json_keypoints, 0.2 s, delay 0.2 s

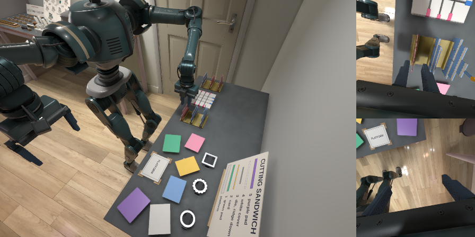R 281 -506 1131, 0 0 -100, 0 -100 0, 110. L 444 10 906, 1 0 -100, 100 -6 1, 26. Base. Camera 683 -596 1513, -28 60 -75, 90 43 0
{"right": {"points": [281.2, -505.7, 1250.8, 281.2, -440.8, 1130.8, 281.1, -570.8, 1130.9]}, "left": {"points": [443.4, 10.4, 1025.7, 467.6, 8.7, 905.9, 421.3, 11.5, 905.5]}, "base": [0.0, 0.0, 0.000]}

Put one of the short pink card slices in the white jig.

{"right": {"points": [281.1, -505.6, 1251.2, 281.1, -440.6, 1131.2, 281.1, -570.6, 1131.2]}, "left": {"points": [440.0, 3.5, 1024.9, 464.1, 3.3, 905.1, 417.7, 3.1, 904.8]}}
